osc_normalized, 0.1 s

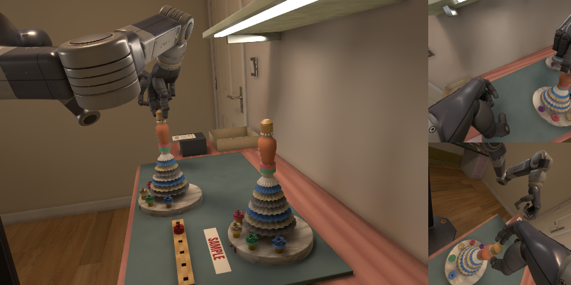R 424 11 1115, 0 0 -100, -33 94 0, 35, tips 15 22 124, 23 72 126, 7 72 125, -10 40 66, -21 39 60. L 409 234 1102, 0 -34 -94, -100 0 0, 22, tips 17 -21 107, 17 -72 108, 6 -44 74, -10 -40 66, -21 -39 60. Base. Camera 422 -805 1245, 16 95 -27, 98 -19 -7

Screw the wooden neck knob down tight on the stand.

[0.001, -0.003, 0.000, -0.001, 0.002, 0.332, 0.27, 0.000, 0.000, 0.000, 0.000, 0.000, 0.000, 0.000, 0.000, 0.000, 0.000, 0.000, 0.000, 0.000, 0.000, 0.000, 0.001, 0.002, -0.001, 0.000, 0.000, 0.000, 0.54, 0.000, 0.000, 0.000, 0.000, 0.000, 0.000, 0.000, 0.000, 0.000, 0.000, 0.000, 0.000, 0.000, 0.000, 0.000, 0.000, 0.000, 0.000]
